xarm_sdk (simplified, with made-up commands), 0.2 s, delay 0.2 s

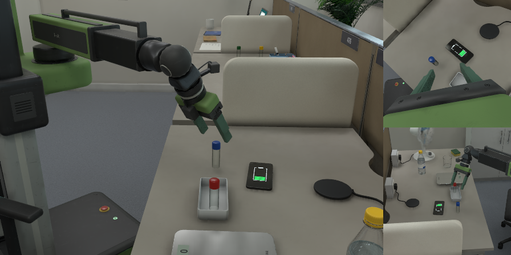R 178 -707 158, 53 3 -85, 6 -100 1, 75. Camera -510 -1401 569, 61 70 -38, 75 -66 -1
arm.set_servo_cartesian([178.2, -706.7, 158.3, 179.6, -32.2, 3.7])
arm.set_gripper_position(582)

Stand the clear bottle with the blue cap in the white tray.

arm.set_servo_cartesian([204.8, -681.6, 135.5, 179.8, -20.8, 18.3])
